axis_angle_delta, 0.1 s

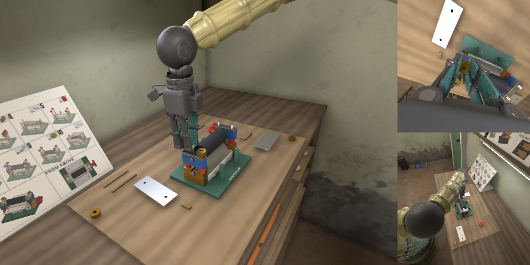R 777 -157 151, 0 0 -100, -7 -100 0, 20. Base. Camera 519 302 464, 38 -79 -48, -91 -40 -5

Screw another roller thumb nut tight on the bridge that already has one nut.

position: 0.0 0.0 -0.5; gripper: 1.1
base: 0.0 0.0 0.0
